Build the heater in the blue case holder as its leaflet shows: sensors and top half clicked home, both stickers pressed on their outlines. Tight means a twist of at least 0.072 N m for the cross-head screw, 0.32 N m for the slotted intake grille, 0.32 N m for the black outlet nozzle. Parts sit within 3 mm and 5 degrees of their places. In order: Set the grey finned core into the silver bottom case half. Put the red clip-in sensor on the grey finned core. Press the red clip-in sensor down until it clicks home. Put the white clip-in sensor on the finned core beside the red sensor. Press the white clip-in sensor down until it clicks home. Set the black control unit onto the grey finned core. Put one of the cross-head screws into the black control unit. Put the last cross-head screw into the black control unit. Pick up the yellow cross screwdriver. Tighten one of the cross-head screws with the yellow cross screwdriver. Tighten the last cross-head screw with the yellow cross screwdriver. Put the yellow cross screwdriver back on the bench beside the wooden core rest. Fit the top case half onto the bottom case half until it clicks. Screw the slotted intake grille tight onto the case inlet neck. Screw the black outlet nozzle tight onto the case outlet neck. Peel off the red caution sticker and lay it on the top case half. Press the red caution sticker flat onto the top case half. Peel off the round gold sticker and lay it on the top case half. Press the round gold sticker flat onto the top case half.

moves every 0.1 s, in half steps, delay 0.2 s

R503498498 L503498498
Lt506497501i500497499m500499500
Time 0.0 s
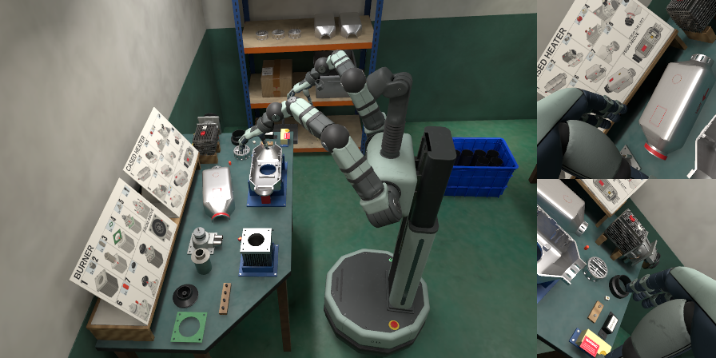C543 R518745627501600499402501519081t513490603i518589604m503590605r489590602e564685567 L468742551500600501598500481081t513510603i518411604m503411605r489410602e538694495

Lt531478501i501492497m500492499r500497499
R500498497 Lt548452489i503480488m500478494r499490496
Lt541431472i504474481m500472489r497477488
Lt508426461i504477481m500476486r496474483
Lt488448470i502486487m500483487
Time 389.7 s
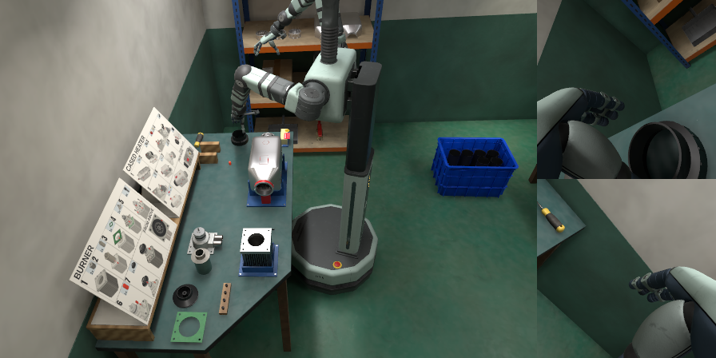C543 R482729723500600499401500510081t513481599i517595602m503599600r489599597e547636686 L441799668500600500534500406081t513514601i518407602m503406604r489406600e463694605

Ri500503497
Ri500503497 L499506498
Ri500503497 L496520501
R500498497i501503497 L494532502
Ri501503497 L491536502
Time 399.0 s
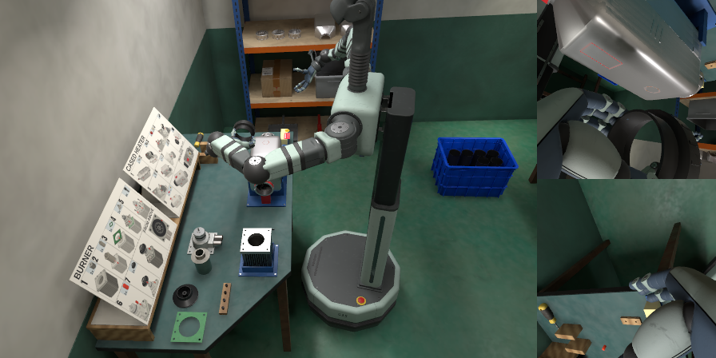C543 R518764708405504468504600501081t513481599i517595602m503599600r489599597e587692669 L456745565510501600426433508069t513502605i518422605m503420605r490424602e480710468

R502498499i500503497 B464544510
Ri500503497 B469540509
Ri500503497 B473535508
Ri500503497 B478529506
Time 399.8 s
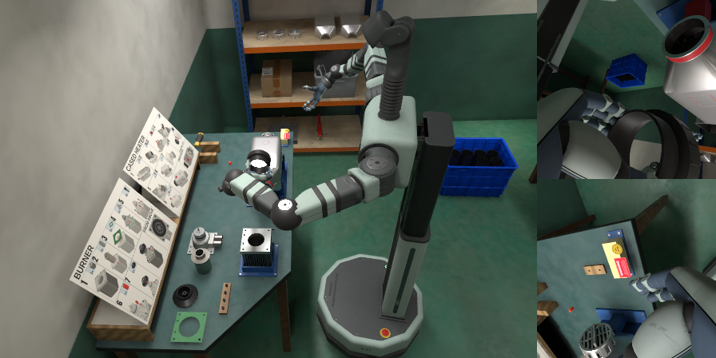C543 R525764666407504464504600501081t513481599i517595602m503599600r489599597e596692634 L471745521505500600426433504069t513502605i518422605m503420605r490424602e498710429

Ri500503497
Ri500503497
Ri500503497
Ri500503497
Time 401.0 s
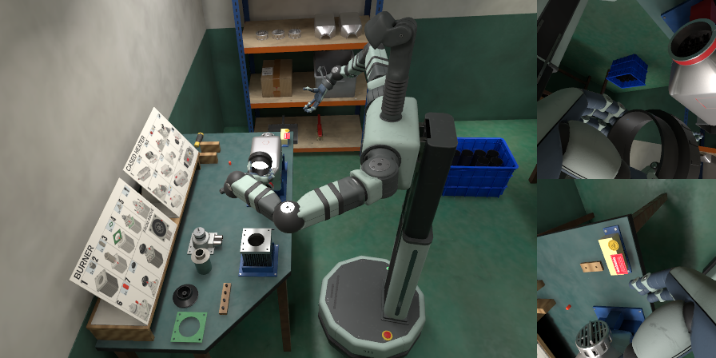C543 R526764666407504464504600501081t513481599i517595602m503599600r489599597e596692633 L471745521505501600426433504069t513502605i518422605m503420605r490424602e498710429

R503538498i500503497e498542501 L502538499e498538504
R500546497i500503497e498548501 L502548499e498542504
R500546497i500503497e500550500 L503548498e498544504
R503542498i501503497e500546500 L503544498e500544503
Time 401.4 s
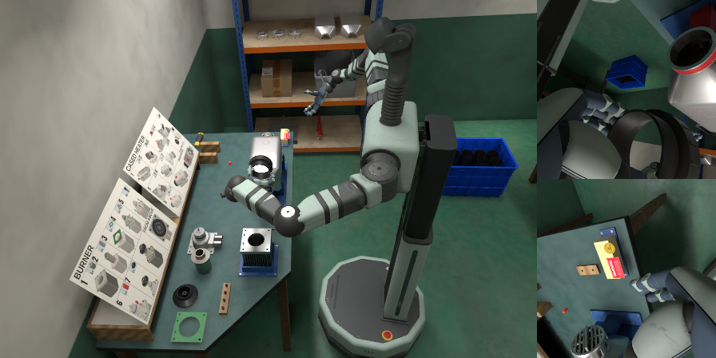C543 R526771666407504464504600501081t513481599i517595602m503599600r489599597e596700634 L471752520505501600426433504069t513502605i518422605m503420605r490424602e498718429

R503540498i501503497e500544500 L502540496e500542503
R502538496i500503497e500544500 L502540496e498542504
R502538496i500503497e498542501 L502540499e498542504
R502542496i500503497e498544501 L502542499e498542504
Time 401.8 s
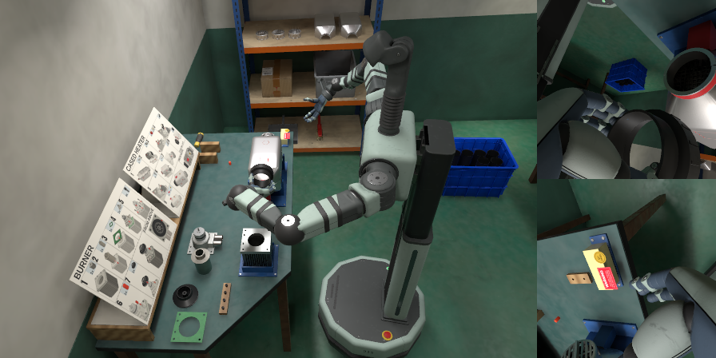C543 R526781666407504464504600501081t513481599i518594602m503599600r489599597e597710634 L471762520505501600426433504069t513502605i518422605m503420605r490424602e498728429

R502540499i500503497e498544501 L502540499e498542504
R502536499i500503497e500542500 L503538498e500540503
R502536496i500503497e500540500 L503538498e500540503
R502538496i501503497e500542500 L502538496e500540503
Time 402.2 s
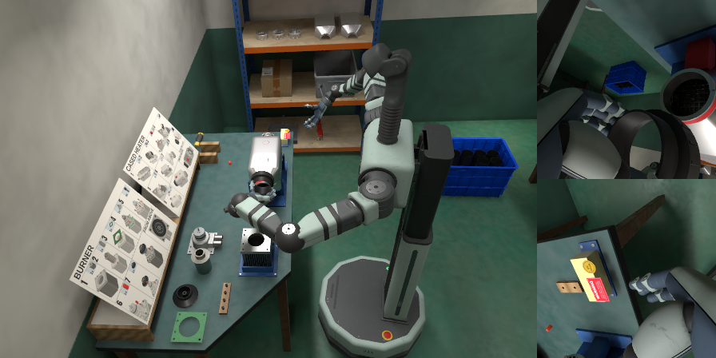C543 R526791666407504464504600501081t513481599i517595602m503599600r489599597e597719634 L471771520505501600426433504069t513502605i518422605m503420605r490424602e498737429

R503538498i501503497e498544501 L500540497e498540504
R502532499i500503497e497538500 L502534499e500540503
R502522499i500503497e499530498 L503524498e498534501
R502510496i500503497
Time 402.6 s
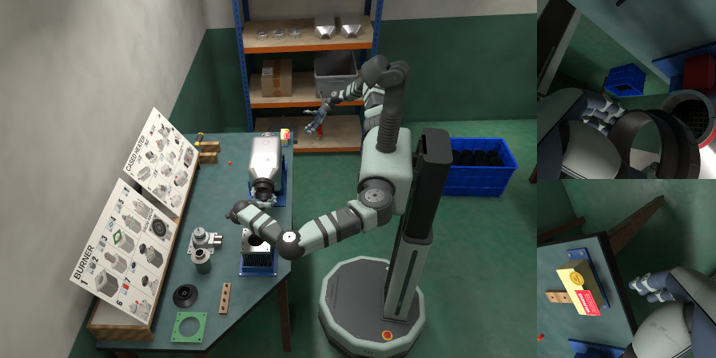C543 R526799666407504464504600501081t513481599i518594602m503599600r489599597e596728634 L471780520505501600426433504069t513502605i518422605m503420605r490424602e498746429

R502500496i500503497
Ri500503497
Ri500503497 L502502499
Ri500503497
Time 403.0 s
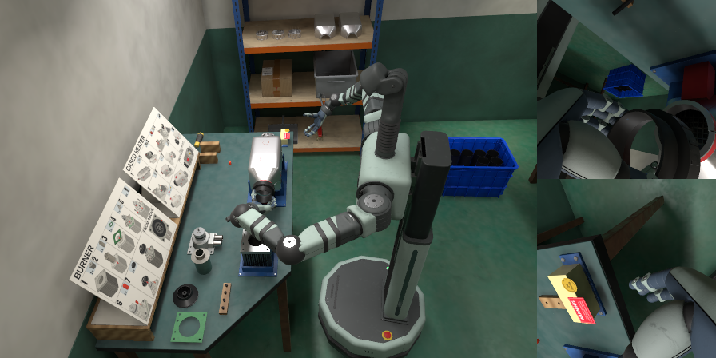C543 R526801666407504464504600501081t513481599i517595602m503599600r489599597e596729633 L472782520505500600426433504069t513502605i518422605m503420605r490424602e498748428

Ri501503497 L502502499
Ri501503497 L502508503501500504500
Ri500503497 L500516510501500507500
Ri500503497 L499524518502500512500
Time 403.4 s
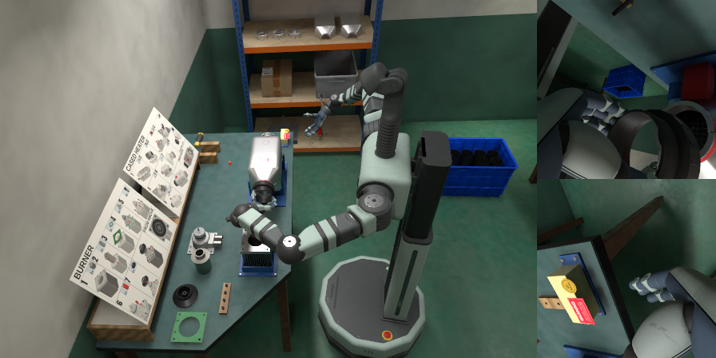C543 R526802666407504464504600501081t513481599i517595602m503599600r489599597e596729633 L471782521505501600426433504069t513502605i518422605m503420605r490424602e498748429

Ri500503497 L497528522503500513500
Ri500503497 L499528521502500512500
Ri500503497 L499524518502500512500
Ri500503497 L500518513
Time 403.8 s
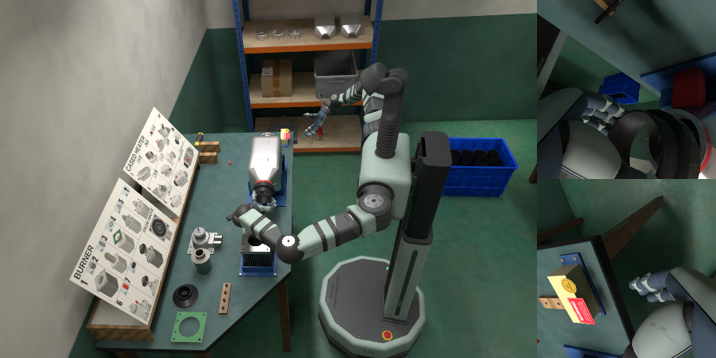C543 R526802666407504464504600501081t513481599i517595602m503599600r489599597e596730633 L471788525505500600432427503069t513502605i518422605m503420605r490424602e497750432

Ri500503497 L499510508501500504500
Ri501503497 L501504504
Ri501503497
Ri500503497
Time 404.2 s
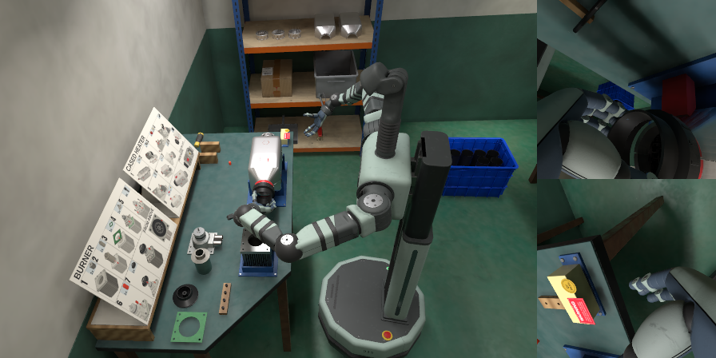C543 R526802666407504464504600501081t513481599i517595602m503599600r489599597e596729633 L470791528505500600435424503069t513502605i518422605m503420605r490424602e497752434

Ri500503497
Ri500503497
Ri500503497
Ri500503497 Lt499480500i500511500r500504501
Ri500503497 L500498500
Ri501503497
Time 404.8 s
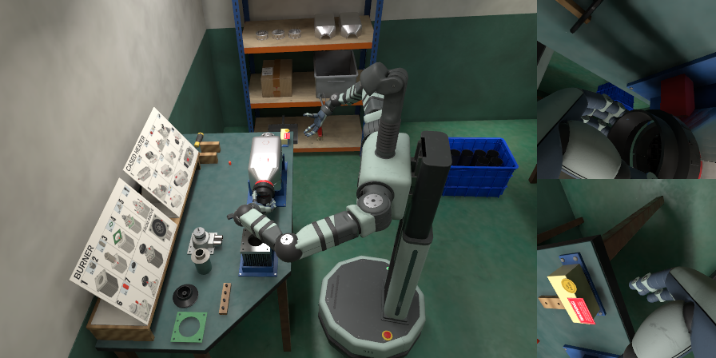C543 R526802666407504464504600501081t513481599i517595602m503599600r489599597e596729633 L470791528505500600435424503069t513502605i518422605m503420605r489424602e497752434

Ri501503497 Lt500480501r500503500
Ri500503497
Ri500503497
Ri500503497
Ri500503497 L501500502
Ri500503497 L501500504
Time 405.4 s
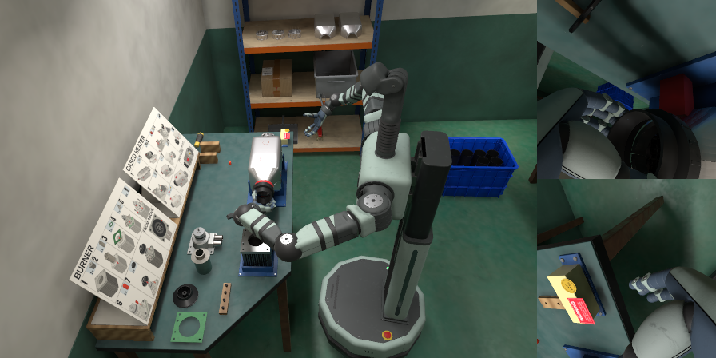C543 R526802666407504464504600501081t513481599i517595602m503599600r489599597e596729633 L470791529505500600435424503069t513502605i518422605m503420605r489424603e497752434

Ri500503497 L502498506
Ri500503497 L503498508
Ri501503497 L503498510
Ri501503497 L504498512
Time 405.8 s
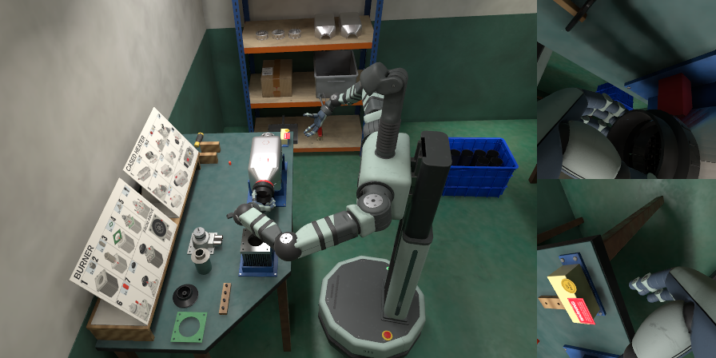C543 R526802666407504464504600501081t513481599i517595602m503599600r489599597e596729633 L470792530505500600435424503069t513502605i518422605m503420605r489424602e496752435

Ri500503497 L502498499
Ri500503497 L503498498
Ri500503497
Ri500503497
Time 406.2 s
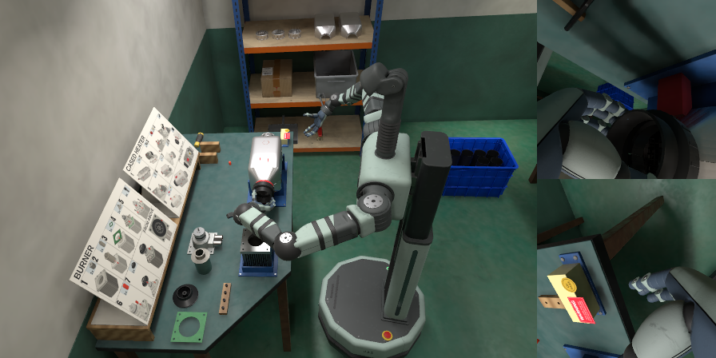C543 R526802666407504464504600501081t513481599i517595602m503599600r489599597e597730633 L470792530505500600435424503069t513502605i518422605m503420605r489424602e496752435

Ri500503497
Ri500503497
Ri500503497
Ri501503497
Ri501503497 L504496499
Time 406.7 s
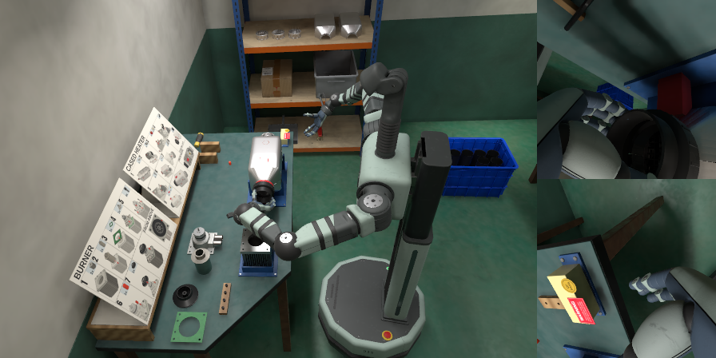C543 R526802666407504464504600501081t513481599i517595602m503599600r489599597e597730634 L470792530505500600435424503069t513502605i518422605m503420605r489424602e496752435

Ri500503497 L506496501
Ri500503497 L507496505
Ri500503497 L503496508
Ri500503497 L503498508
Ri500503497 L502498506
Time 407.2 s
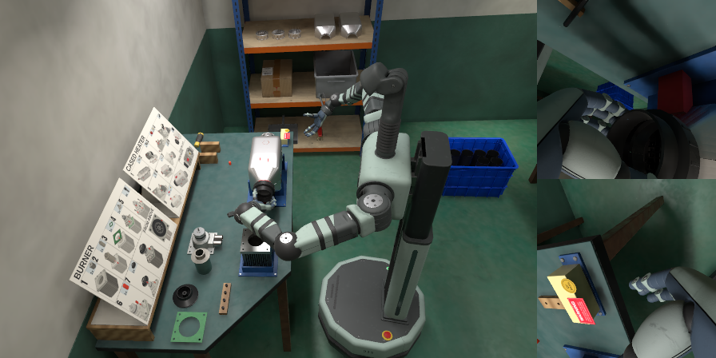C543 R526802666407504464504600501081t513481599i517595602m503599600r489599597e597730634 L471791531505500600435424503069t513502605i518422605m503420605r489424602e496752435

Ri500503497 L502498509
Ri501503497 L502498509
Ri501503497 L502498509
Ri500503497 L502496509501500502500
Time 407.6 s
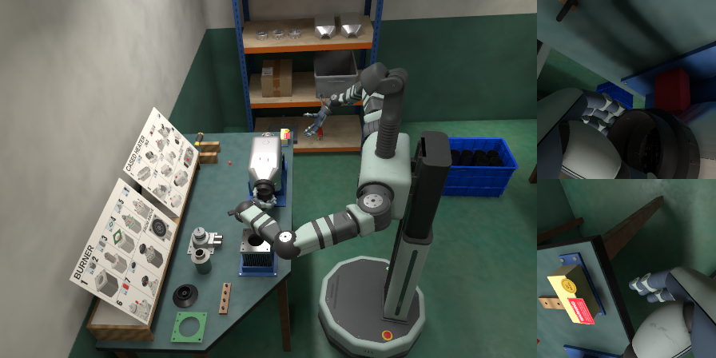C543 R526802666407504464504600501081t513481599i517595602m503599600r489599597e596729633 L471791533505500600435424503068t513502605i519422605m503420605r489424602e496752437

Ri500503497 L503496510
Ri500503497 L502498499t501481501i498513501m499508500r502503500
Ri500503497
Ri500503497
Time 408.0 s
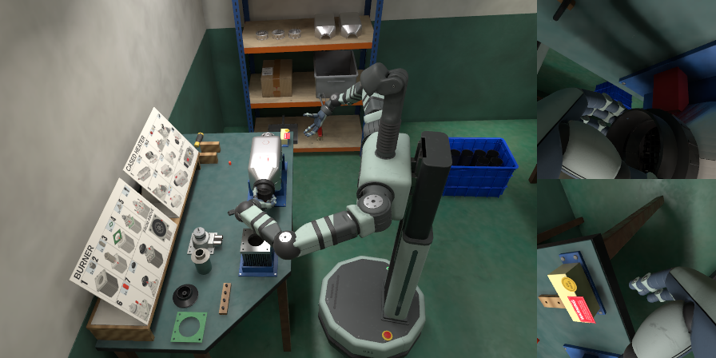C543 R525802666407504464504600501081t513481599i517595602m503599600r489599597e596730633 L471791533505499600436424503068t513502605i518422605m503420605r489424602e496752437

Ri500503497
Ri500503497
Ri501503497
Ri501503497 L503496500501500507500
Ri500503497 L501496502502500522500
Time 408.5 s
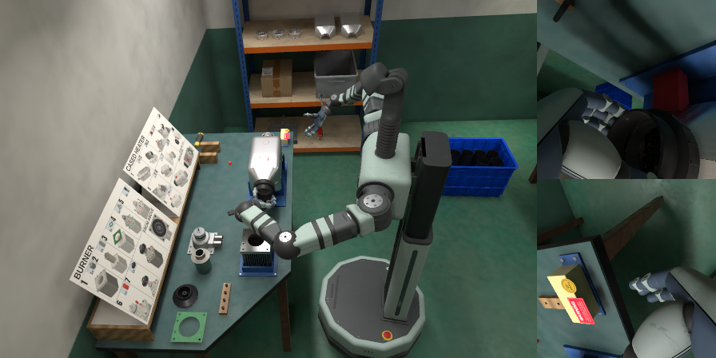C543 R526802666407504464504600501081t513481599i517595602m503599600r489599597e597730634 L471791533505500600436423503068t513502605i518422605m502420605r490424602e496752437

Ri500503497 L500494500502500534500
Ri500503497 L500494500503500539500t498481501m501507500
Ri500503497 L501496502504500540500
Ri500503497 L501496502503500539500
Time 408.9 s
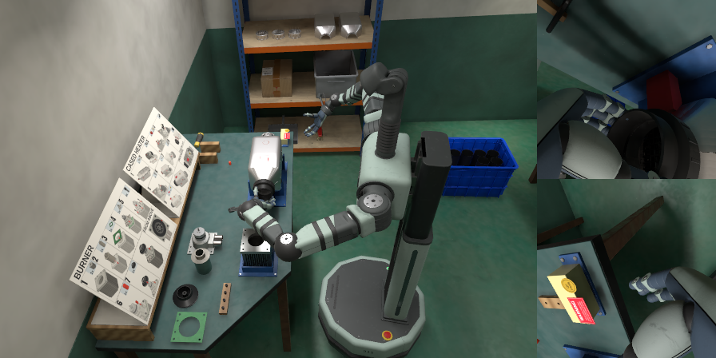C543 R526802666407504464504600501081t513481599i517595602m503599600r489599597e597730634 L471791533505500600453412502068t515502605i517421605m502420605r490424602e497751433

Ri500503497 L500494500503500539500t496481500i500513500m501507500r500503500
Ri500503497 L501494502503500539500
Ri501503497 L501494502504500540500
Ri501503497 L501494502504500540500
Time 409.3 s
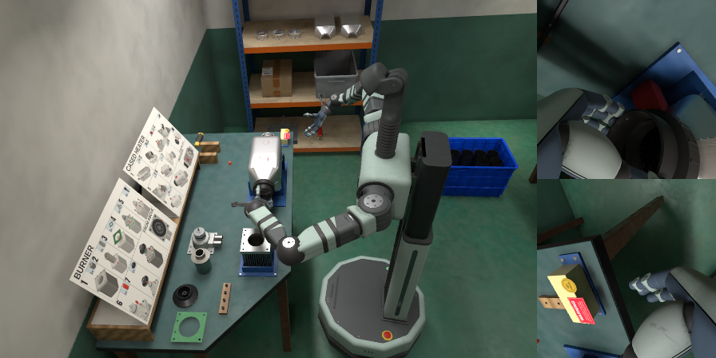C543 R526802666407504464504600501081t513481599i517595602m503599600r489599597e597730634 L470791533505499600480402500068t513502605i518422605m502420605r490423602e499750429

Ri500503497 L503494500503500539500
Ri500503497 L503494500503500539500
Ri500503497 L501494502503500539500
Ri500503497 L501494502503500539500
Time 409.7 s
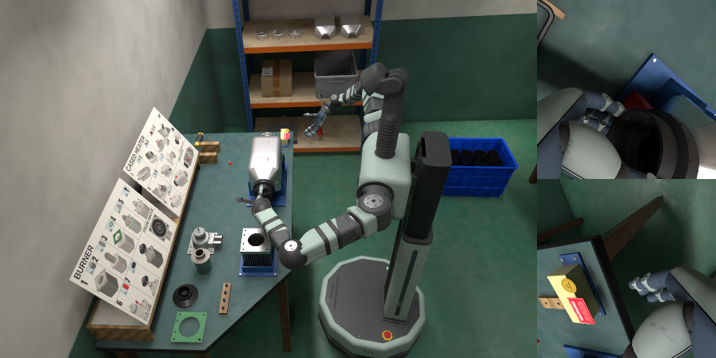C543 R526802666407504464504600501081t513481599i517595602m503599600r489599597e597730634 L470790533505499600509400499068t512502605i518422605m503420605r490423602e500750425

Ri500503497 L503494500504500540500
Ri500503497 L503494500505500539500
Ri501503497 L504494502504500538500t500482501
Ri501503497 L504494502503500539500
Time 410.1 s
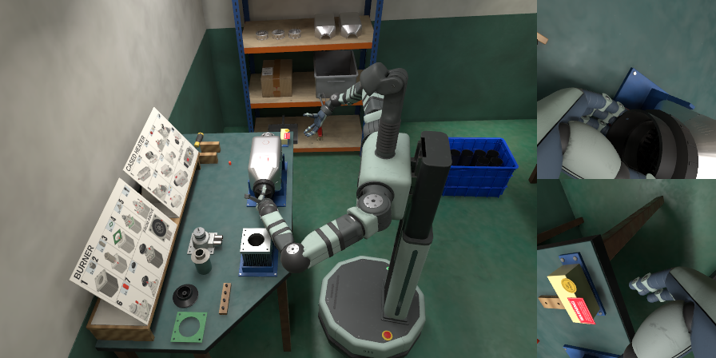C543 R526802666407504464504600501081t513481599i517595602m503599600r489599597e597730634 L470790533505499600537407497068t512502604i518422605m503420605r490423602e502751422

Ri500503497 L504494502504502540500
Ri500503497 L504494502504502540500
Ri500503497 L504494502504500538500t501481501
Ri500503497 L504494502504500538500
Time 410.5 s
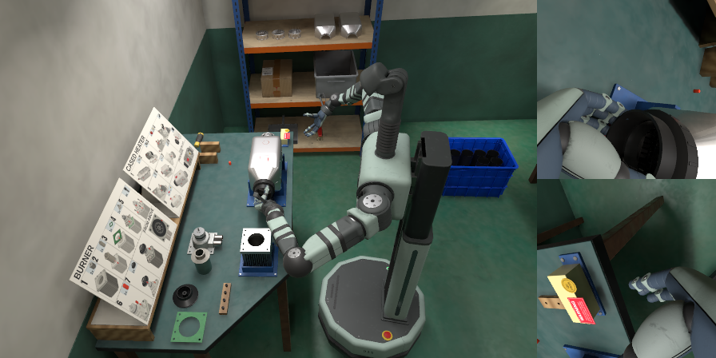C543 R526802666407504464504600501081t513481599i517595602m503599600r489599597e597730634 L470790533506499600562422496068t511502605i518422605m502420605r489423602e503754420

Ri500503497 L504494502505500539500
Ri500503497 L504494502505500539500
Ri500503497 L504494502504500540500t502481501
Ri501503497 L504494502504500540500
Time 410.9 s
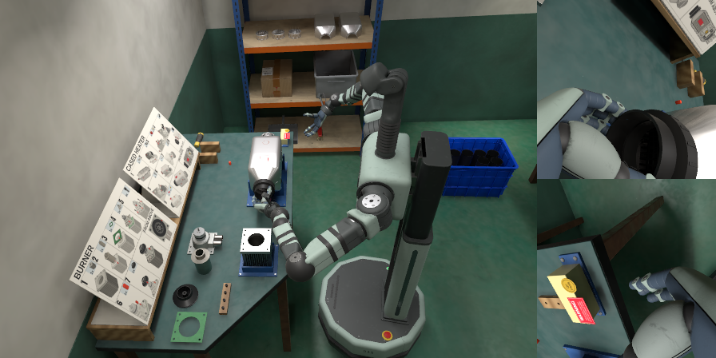C543 R526802666407504464504600501081t513481599i517595602m503599600r489599597e597730634 L471789533505499600581442495068t511502605i517422605m502420605r489423602e505758419

Ri501503497 L505494503504502538500
Ri500503497 L504494502504502538500
Ri500503497 L504494502504500540500
Ri500503497 L505494503504500540500
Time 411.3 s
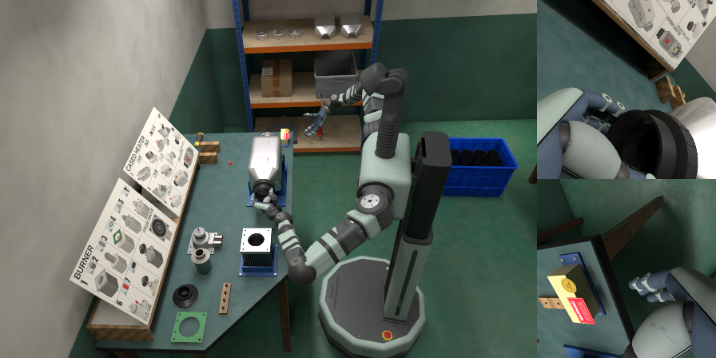C543 R526802666407504464504600501081t513481599i518594602m503599600r489599597e597730634 L471789533506499600594467494068t512502605i517422605m502420605r489423602e506763420

Ri500503497 L505494503505502539500t503481501
Ri500503497 L504494502505502539500
Ri500503497 L504494502504500540500
Ri500503497 L504494502504500540500
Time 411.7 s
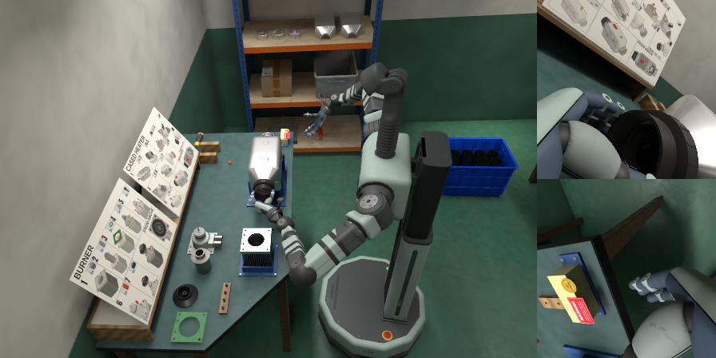C543 R526802666407504464504600501081t513481599i517595602m503599600r489599597e596730634 L471789533506499600600495494068t512502605i517422605m502420605r489424602e507769422

Ri501503497 L504494502503502533500
Ri501503497 L504494502504502518500
Ri500503497
Ri500503497
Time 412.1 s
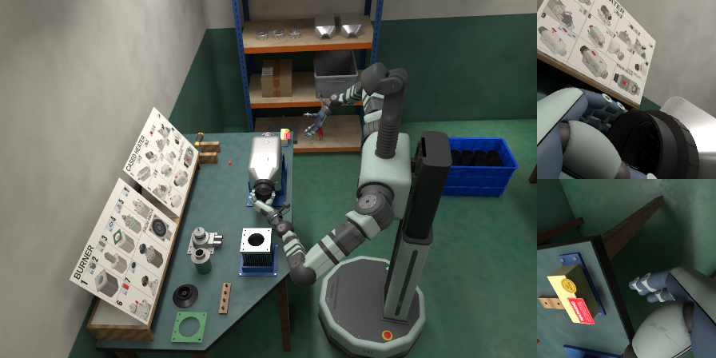C543 R526802666407504464504600501081t513481599i518595602m503599600r489599597e597730634 L472789533506500600598516494068t513502605i517423605m502421605r489424602e508772424

Ri500503497
Ri500503497 L503494500
Ri500503497 L502494496
Ri500503497 L502494493
Ri501503497
Ri501503497
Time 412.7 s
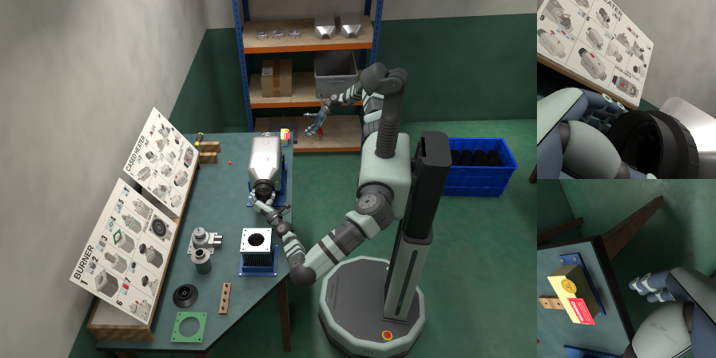C543 R526802666407504464504600501081t513481599i517595602m503599600r489599597e597730634 L472789533506499600598517494068t512502605i517423605m502421605r489424602e508772424

Ri500503497
Ri500503497
Ri500503497 L502498496500500500500
Ri500503497
Ri500503497
Ri500503497
Ri500503497 Lt502487501i500507501m501504500r500502500
Ri501503497 Lt500497500i500502500m500501500r500501500
Ri501503497 Lt500501500i500499500m500499500r500499500
Ri500503497
Ri500503497 Lt500500501i500499500m500499500r500499500
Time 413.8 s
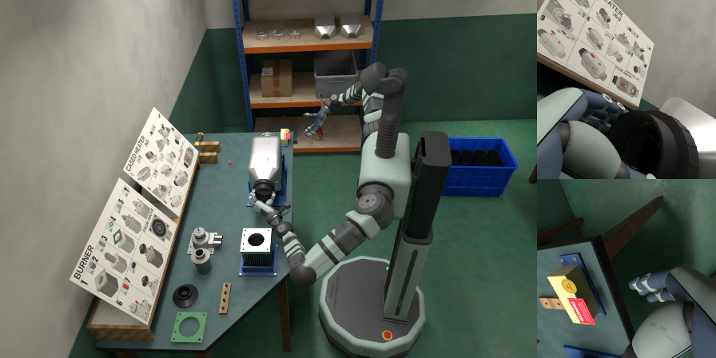C543 R526802666407504464504600501081t513481599i517595602m503599600r489599597e596729633 L472789533506499600598517495070t512504604i517422605m502420605r489424602e508772424

Ri500503497 Lt500500501i500499500m500499500r500498500
Ri500503497 Lt500503500i500496500m500496500r500496500
Ri500503497 Lt501507498i500493500m501493500r500490500
Ri500503497 L502500499t501508498i500491499m501492500
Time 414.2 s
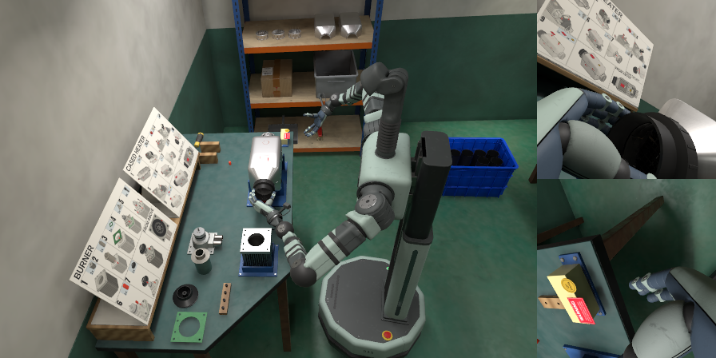C543 R526802666407504464504600501081t513481599i517595602m503599600r489599597e596730633 L472789533506499600598517494074t512506605i517420605m502418605r489421602e508772424

Ri500503497 Lt501504499r501492499
Ri501503497
Ri501503497
Ri500503497 L502498499500500490500t500499500r500499500
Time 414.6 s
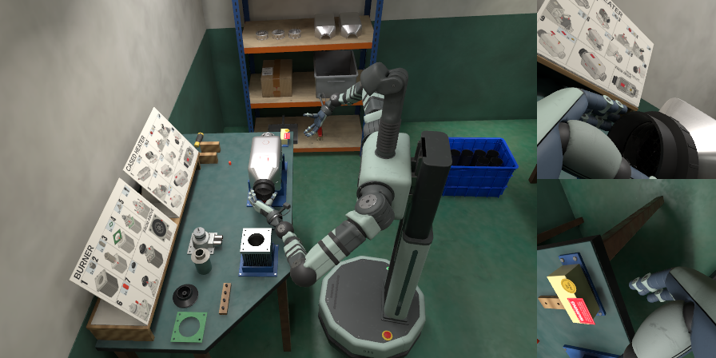C543 R526802666407504464504600501081t513481599i517595602m503599600r489599597e596730633 L472789533506499600598517494081t513512603i517411604m503410606r489411602e508772424

Ri500503497 L500498497498500456500
Ri500503497 L499498496496502424500
Ri500503497 L499498496495502410500
Ri500503497 L498500497492502407500e488434484
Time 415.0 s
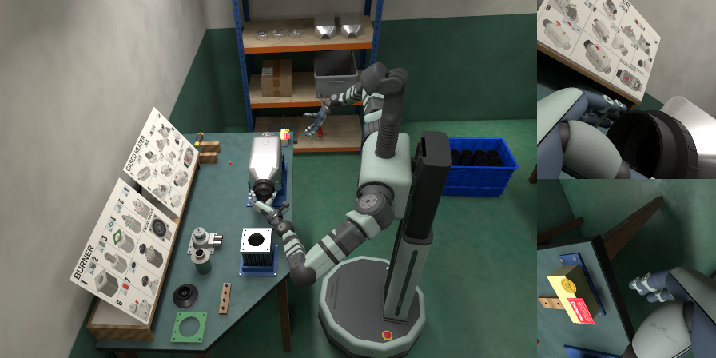C543 R526802666407504464504600501081t513481599i517595602m503599600r489599597e596730633 L471789533506498600600494494081t513511603i517410604m503410606r490409602e507767421

Ri500503497 L498504497492500407500
Ri501503497 L499506496492500407500
Ri501503497 L500506497492500407500
Ri500503497 L500504497492500407500
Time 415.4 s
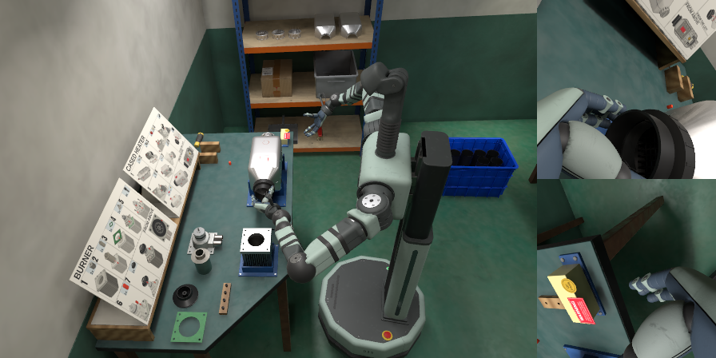C543 R526802666407504464504600501081t513481599i517595602m503599600r489599597e596730634 L471789533506498600573432494081t513511603i517410604m503410606r490409602e504753419

Ri500503497 L502504499491500408500e481476531
Ri500503497 L502502499492500407500
Ri500503497 L502502499492500407500
Ri500503497 L504502499494502408500
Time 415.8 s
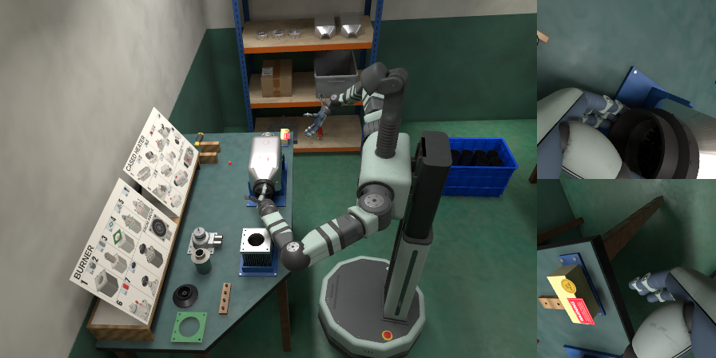C543 R526802666407504464504600501081t513481599i517595602m503599600r489599597e596730634 L471790533505499600513401498081t513511603i517410604m503410606r490409602e500748425

Ri500503497 L507502499495502407500
Ri500503497 L507502499497500418500
Ri501503497 L504498499497500454500
Ri501503497
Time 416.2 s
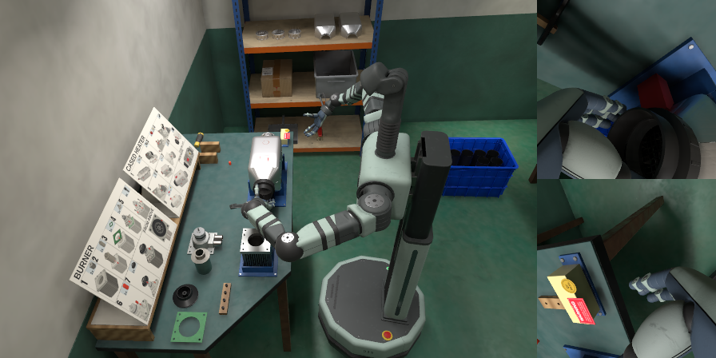C543 R526802666407504464504600501081t513481599i517595602m503599600r489599597e596729633 L471791533505499600446416502081t513511603i517410604m503410606r490409602e496749434

Ri500503497 L503498498
Ri500503497
Ri500503497
Ri500503497
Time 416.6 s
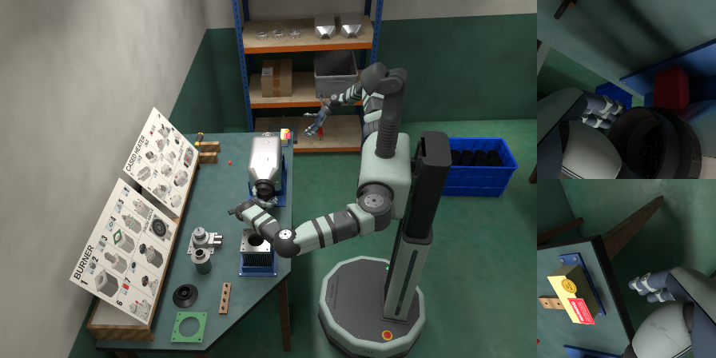C543 R526802666407504464504600501081t513481599i517595602m503599600r489599597e596729633 L471791533505500600436423503081t513511603i517410604m503410606r490409602e496749436

Ri500503497 L502500499
Ri500503497 L502500499
Ri500503497
Ri501503497
Ri501503497
Ri500503497
Ri500503497
Ri500503497 Lt500491502i500503501m500504500r500503500
Ri500503497 Lt500489502i500505502m500506500r500505500
Ri500503497 Lr500505500
